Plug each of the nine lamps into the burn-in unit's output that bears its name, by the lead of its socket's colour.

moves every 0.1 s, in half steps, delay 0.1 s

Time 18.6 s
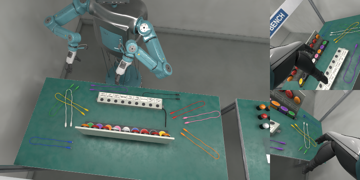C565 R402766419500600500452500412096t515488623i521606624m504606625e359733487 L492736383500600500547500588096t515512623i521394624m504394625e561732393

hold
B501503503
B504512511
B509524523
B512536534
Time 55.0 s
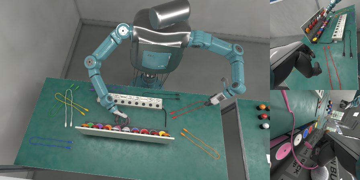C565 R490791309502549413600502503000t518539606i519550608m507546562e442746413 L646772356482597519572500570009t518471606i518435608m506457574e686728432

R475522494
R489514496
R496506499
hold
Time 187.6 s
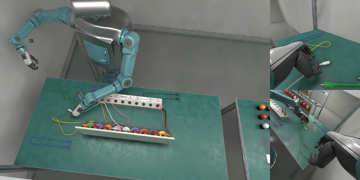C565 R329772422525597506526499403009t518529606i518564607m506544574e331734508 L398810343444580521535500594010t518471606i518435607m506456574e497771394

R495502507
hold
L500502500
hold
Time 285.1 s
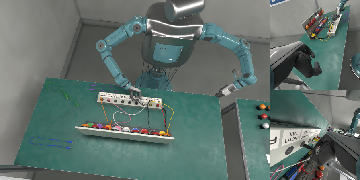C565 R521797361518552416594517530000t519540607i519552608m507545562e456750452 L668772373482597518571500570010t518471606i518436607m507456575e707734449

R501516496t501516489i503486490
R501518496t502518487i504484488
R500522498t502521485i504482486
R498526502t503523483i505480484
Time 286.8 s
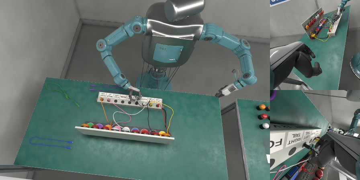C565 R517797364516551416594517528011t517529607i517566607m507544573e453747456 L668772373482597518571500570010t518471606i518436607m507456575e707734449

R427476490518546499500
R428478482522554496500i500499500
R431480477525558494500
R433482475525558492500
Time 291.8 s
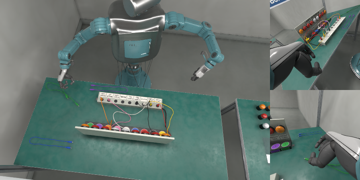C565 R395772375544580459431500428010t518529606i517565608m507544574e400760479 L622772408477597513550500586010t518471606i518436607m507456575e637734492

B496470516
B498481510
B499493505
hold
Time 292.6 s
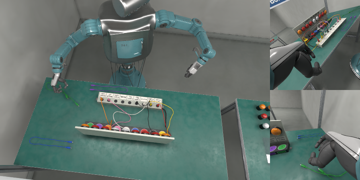C565 R389772370546580460434500425010t518529606i517565608m507544574e392760475 L614772412477597512546500589010t518471606i518436607m507456575e628734496

hold
R500518500
R500540500
R500566500
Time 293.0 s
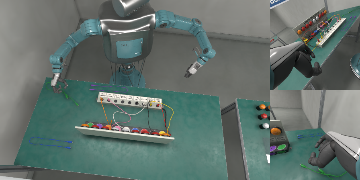C565 R389774370546580460434500424010t518529606i517565608m507544574e393761476 L614772412477597512546500589010t518471606i518436607m507456575e628734496

R500586500
R502602500
R502606500
R504596497
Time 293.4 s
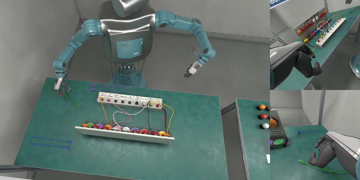C565 R389793370546580461435500424010t518529606i517565608m507544574e400766478 L614772412477597512546500589010t518471606i518436607m507456575e628734496

R506582497
R505558495
R506538497
R504520497
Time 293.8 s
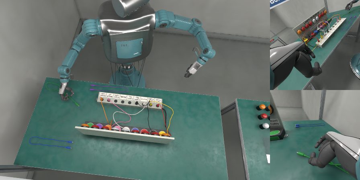C565 R390808369546580460435500424010t518529606i517565608m507544574e403768476 L614772412477597512546500589010t518471606i518436607m507456575e628734496

R502510500
hold
hold
R500500498
hold
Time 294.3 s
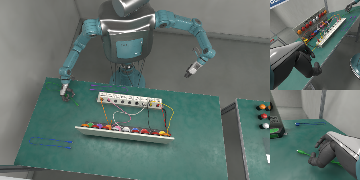C565 R390810369546580460435500424010t518529606i517565608m507544574e404769476 L614772412477597512546500589010t518471606i518436607m507456575e628734496

R500500500
hold
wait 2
R511518494
R520534486
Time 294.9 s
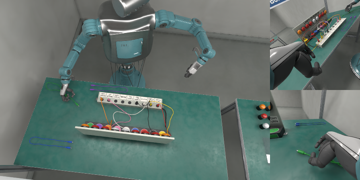C565 R390810369546580460434500424010t518529606i517565608m507544574e404769476 L614772412477597512546500589010t518471606i518436607m507456575e628734496

R524538484
R522534484
R516526487
R510522490
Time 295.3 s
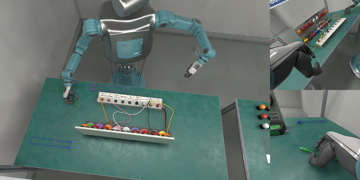C565 R395818365546580460435500424010t518529606i517565608m507544574e408772472 L614772412477597512546500589010t518471606i518436607m507456575e628734496

R505518495
R504516497
R502510500
hold
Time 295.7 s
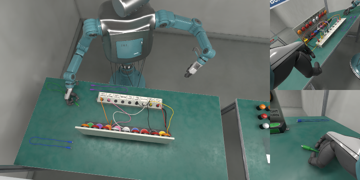C565 R396820364545580460434499425010t518529606i518564607m507544574e408773471 L614772413477597512546500589010t518471606i518436607m507456575e628734496

hold
Rt499504501i500496501
hold
Ri500496500
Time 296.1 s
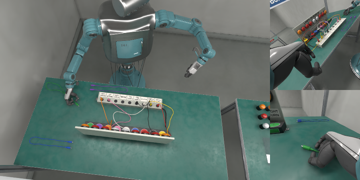C565 R396820364545580460434499424006t518531606i518562608m507544574e409773471 L614772413477597512546500589010t518471606i518436607m507456575e628734496

Rt499503500i500495500
hold
Rt499503500i500496500
Ri500496500
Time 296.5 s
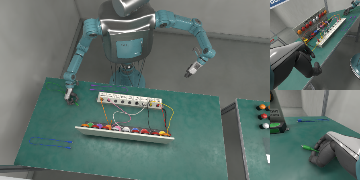C565 R396820364545580460434499424001t519534606i518557607m507544574e409773471 L614772413477597512546500589010t518471606i518436607m507456575e628734496

Rt499503500i500496500
Rt499503500i500496500
Rt499503500i501496500
Rt499503500i501496500
Rt499503500
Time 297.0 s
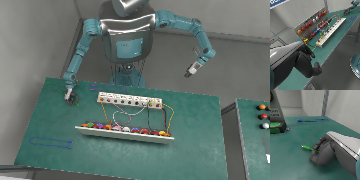C565 R396820364545580460434500424000t519537606i519553608m507544574e409773471 L614772413477597512546500589010t518471606i518436607m507456575e628734496

Rt499503498i500496498
Rt500514492i502487492m500500498
Rt502522485i504480484m500500497
Rt503525482i506478482m500500497
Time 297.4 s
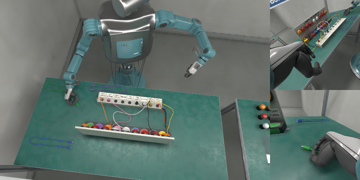C565 R396820364545580460434499424000t519537606i519552608m507544573e409773471 L614772412477597512546500589010t518471606i518436607m507456575e628734496

Rm500500497
Rm500500497
Rm500500497
Rt503525481i506477481m500500497
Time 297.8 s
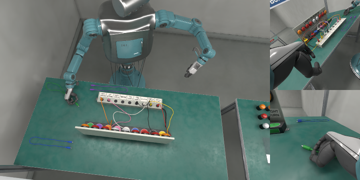C565 R396820364545580460435499424000t519537607i519552608m507544568e409773471 L614772413477597512546500589010t518471606i518436607m507456575e628734496

hold
Rm500500497
R502500502502496500500
R502486502502492500500t503526480i506477480m500500497
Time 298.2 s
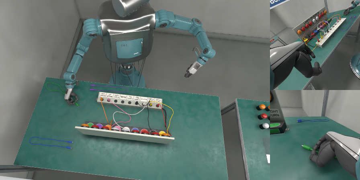C565 R396820364546580461435500424000t519539606i519550607m507544565e408773471 L614772412477597512546500589010t518471606i518436607m507456575e628734496

R502468498500478502500t502524482i505479482m500501498
R501458494500460502500t502522485i505481485m500501498
R503456491503446504500t501518489i504484489m500501498
R506456487503440504500t501518488i504484488
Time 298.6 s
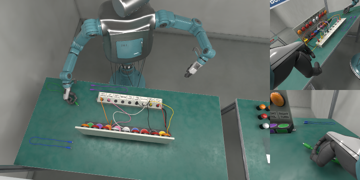C565 R397813364553581474456500410000t519539606i519550607m507545563e393764469 L614772412477597512546500589010t518471606i518436607m507456575e628734496

R509458484503438506500t502521485i505481485
R513458482501438508500t501518488i504484488
R517462479502436512500t501514492i503487492
R520466474500436514500t500513492i502488492
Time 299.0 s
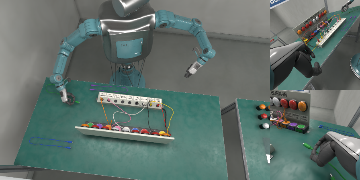C565 R400805361553585500500500400000t519539607i519550608m507545562e383754455 L614772412477597512546500589010t518471606i518436607m507456575e628734496

R522470472499438516500
R523472470497440521500m500500501
R525476467494440523500t500515491i502487491
R527480465492442524500t500513492i502488492
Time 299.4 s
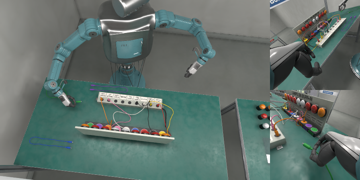C565 R404799356536591519543501410000t519539607i520550608m507545562e381749438 L614772412477597512546500589010t518471606i518436607m507456575e628734496

R528482465486444527500t500515491i502487491
R528482465483446529500t500513492i502488492
R530484464476448528500t501516490i503486490
R532486464472452529500t500513492i502488492
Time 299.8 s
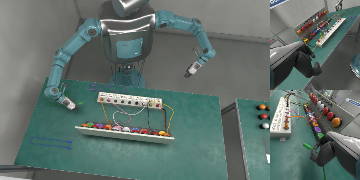C565 R408796348509598516574504433000t519539607i519550608m507545563e385746425 L614772412477597512546500589010t518471606i518436607m507456575e628734496

R532486464466456528500t501516490i503486490
R530486464460458527500
R532488464456462526500
R532490464451466525500t501518488i504484488
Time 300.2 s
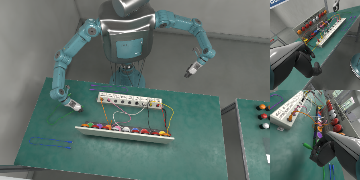C565 R414793339488599489590506457000t519539607i519550608m507545563e387747422 L614772412477597512546500589010t518471606i518436607m507456575e628734496

R532490464449472523500t502521485i505482485
R530490464447476521500t502523483i505480483
R532492462445478520500t503525481i506479481
R532494462442482518500t503524482
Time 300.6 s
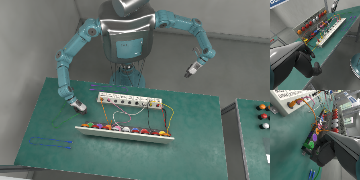C565 R420791330479584450596508473000t519539607i519550608m507545563e387750426 L614772412477597512546500589010t518471606i518436607m507456575e628734496

R532496462440486518500t503524481
R534496462440488516500t502522484i505480484
R537502455449490513500t503524481i506478481
R542510448467494508500t503525480i506478480
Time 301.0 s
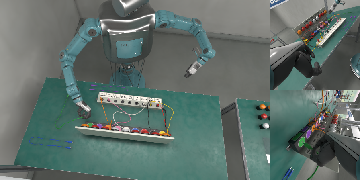C565 R428789321477554419597509478000t519539607i519550608m507545563e391757429 L614772412477597512546500589010t518471606i518436607m507456575e628734496

R537518453483498505500t502523482i505479482
R525524469t503525480i506478480
R512524486t503524482i506479482
R505518495t502521485i505482485m500500499
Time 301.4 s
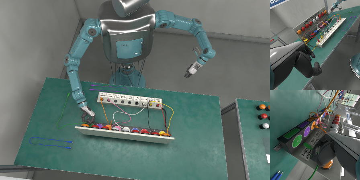C565 R433793313476548415597510478000t519539607i519550608m507545563e398760425 L614772412477597512546500589010t518471606i518436607m507456575e628734496

R502508498t501517489i504485489m500501498
Rt501513492i503488492
Rm499500500
R500500500
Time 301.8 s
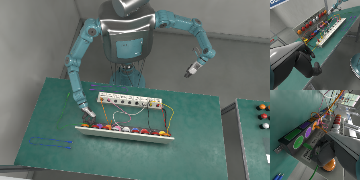C565 R433794313476548415597510478000t519539607i519550608m506546561e399760424 L614772412477597512546500589010t518471606i518436607m507456575e628734496

Rm500499501
hold
Rm500500501
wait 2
R502504500503500508500
